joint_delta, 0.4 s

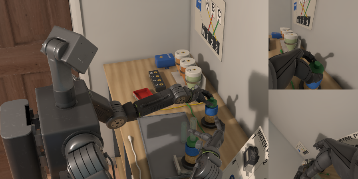R joints 19 28 -13 117 -87 42 -139, 484 -65 1165, -13 99 1, 98 13 16, 81, tips 13 -10 103, 18 89 104, 3 90 105, -11 90 102, -24 88 86. L joints 33 20 -6 68 -2 -44 91, 714 362 943, 72 -32 -61, -41 -91 0, 38, tips 17 -13 104, 22 -61 105, 6 -66 105, -9 -36 47, -18 -35 43. Torso joints 779. Camera -10 -1100 2014, 21 83 -52, 96 -27 -5

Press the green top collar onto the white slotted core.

R506498496494498501502500 L509494496463500515499485t500465488i496512497m499518494r500500500l500500500 T499
